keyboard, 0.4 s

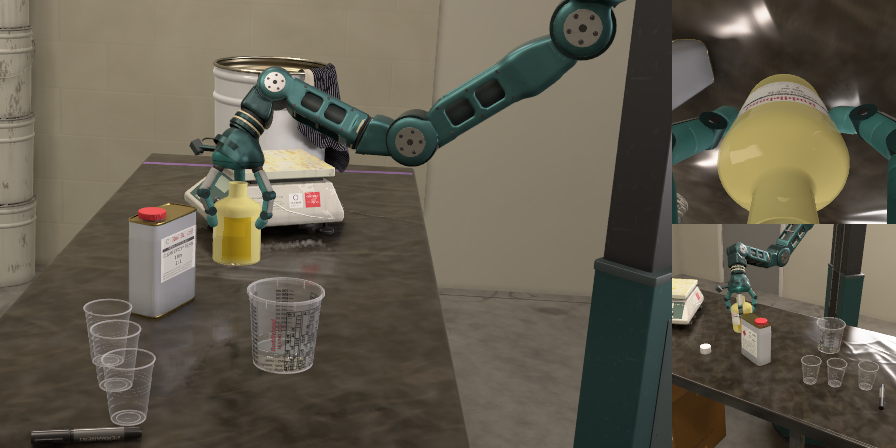R -151 523 1868, 1 100 -8, 85 3 53, 76, tips 0 -46 152, 39 23 152, -41 24 152. Camera 648, 1 27 96, 100 -5 0

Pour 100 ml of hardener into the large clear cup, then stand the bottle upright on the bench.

> d16 r21 s41 k2 q15 j3 x15
